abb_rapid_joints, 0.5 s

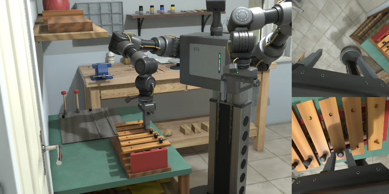R joints 103 11 -113 103 -67 7 30, 490 -89 139, 0 0 -100, -48 -88 0, 30. L joints -38 140 43 100 -76 35 138, 499 389 364, 0 0 -100, 0 -100 0, 110. Torso joints 723. Base. Camera 1559 967 740, -68 -67 -29, -70 72 -3
T_ROB_R: MoveAbsJ [102.6,11.1,-112.8,103.2,-67.4,7.2,29.6], vmax, fine, tool0;
T_ROB_R: g_MoveTo 29.7;
T_ROB_L: MoveAbsJ [-37.5,139.8,43.1,100.3,-75.7,35.4,138.3], vmax, fine, tool0;
T_ROB_L: g_MoveTo 110.0;
Set_torso [723.1];
Set_base [0.0,0.0,0.0];

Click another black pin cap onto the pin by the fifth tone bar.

T_ROB_R: MoveAbsJ [105.7,16.0,-111.4,108.5,-69.2,8.9,30.7], vmax, fine, tool0;
T_ROB_R: g_MoveTo 43.7;
T_ROB_L: MoveAbsJ [-37.5,139.9,43.1,100.3,-75.7,35.4,138.4], vmax, fine, tool0;
